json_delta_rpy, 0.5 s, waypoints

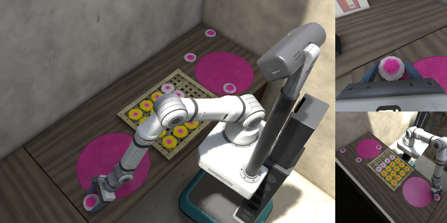R 405 626 37, 36 62 -70, 87 -50 0, 76. Base. Camera -155 822 1360, 36 -47 -80, -79 -62 1

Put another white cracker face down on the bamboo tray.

{"arm": {"position": {"x": -16.0, "y": -97.1, "z": 56.0}, "rotation": {"roll": -10.0, "pitch": 7.7, "yaw": -5.3}, "grip": 0.67}, "base": {"forward": 0.1, "left": 0.0, "turn_left": 0.0}}
